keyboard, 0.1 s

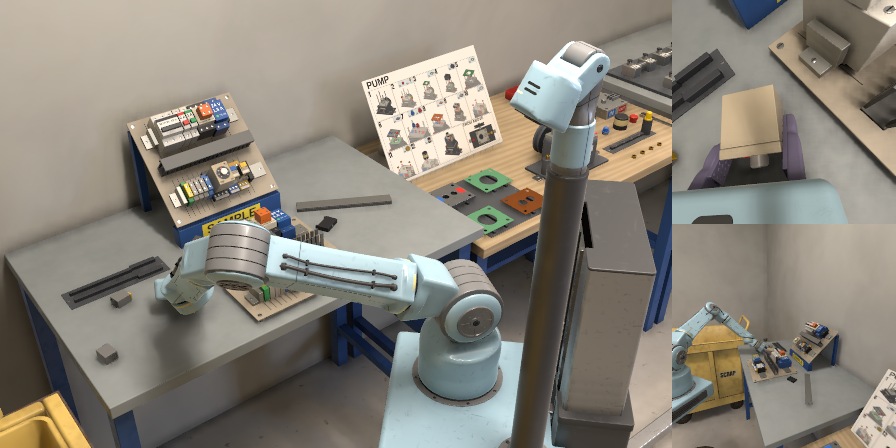R -334 1075 1392, -10 59 80, 99 1 12, 49. Base. Camera 1089, -2 55 83, 100 3 0

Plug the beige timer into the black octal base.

> d1 r7 x9
